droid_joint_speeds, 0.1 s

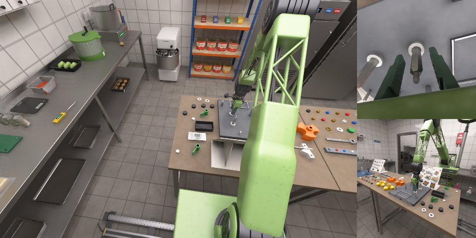R joints 7 52 109 -1 19 -95, 820 -99 61, 0 -1 -100, 100 -2 0, 48. Torso joints 816. Base. Camera 17 205 872, 64 9 -77, 13 -99 0

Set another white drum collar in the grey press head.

[0.00, -0.24, 0.00, 0.01, 0.25, -0.01, 0.54, 0.000, 0.000, 0.000, 0.00]
